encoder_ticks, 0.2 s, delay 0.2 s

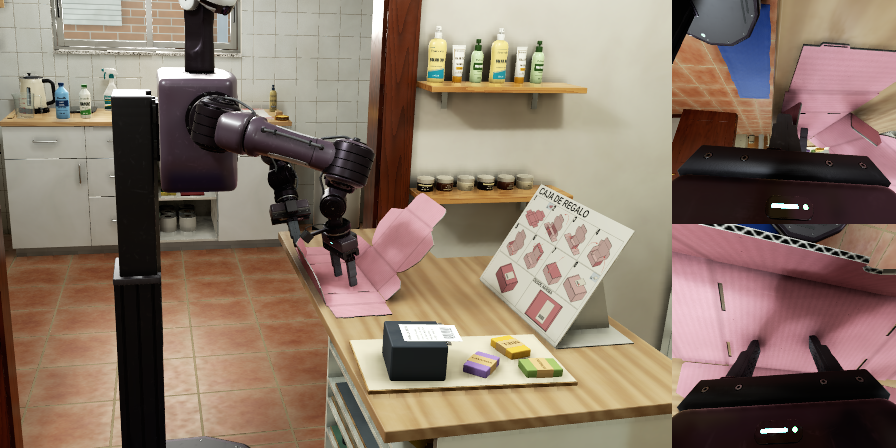R joints 78 30 -106 108 -65 -27 149, 414 -67 891, 21 5 -98, -26 97 0, 69. L joints 67 79 -108 126 -27 3 34, 325 141 922, 11 -66 -75, 99 4 11, 0. Torso joints 817. Base. Camera -73 -1846 1583, 24 93 -29, 97 -24 4
2939,2387,841,3273,1303,1741,3746,69,2813,2945,819,3481,1740,2084,2432,0,817,0,0,2048

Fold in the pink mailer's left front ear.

2925,2380,828,3257,1321,1735,3726,69,2898,2815,834,3396,1641,2161,2564,0,816,0,0,2048
